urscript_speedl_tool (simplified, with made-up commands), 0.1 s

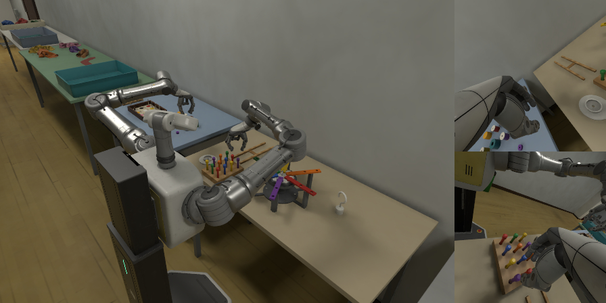R 42 795 1332, 0 100 -1, -99 0 15, 34, tips 14 25 134, 25 76 135, 7 76 135, -11 43 72. L -235 704 1581, 0 100 0, -79 0 -61, 28, tips 15 -28 134, 26 -73 136, 7 -73 135, -11 -43 71. Base. Camera 952, 0 52 85, 100 1 0

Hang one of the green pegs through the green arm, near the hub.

right: speedl(in_tool([-0.157, 0.137, 0.022, 0.02, 0.01, -0.16]), a=5)
right: rq_move(171)
right: set_thumb([0.000, 0.000, 0.000])
right: set_index([0.000, 0.000, 0.000])
right: set_middle([0.000, 0.000, 0.000])
right: set_ring([0.000, 0.000, 0.000])
left: speedl(in_tool([0.000, 0.000, 0.000, 0.00, 0.00, 0.00]), a=5)
left: rq_move(185)
left: set_thumb([0.000, 0.000, 0.000])
left: set_index([0.000, 0.000, 0.000])
left: set_middle([0.000, 0.000, 0.000])
left: set_ring([0.000, 0.000, 0.000])
set_base([0.000, 0.000, 0.00])
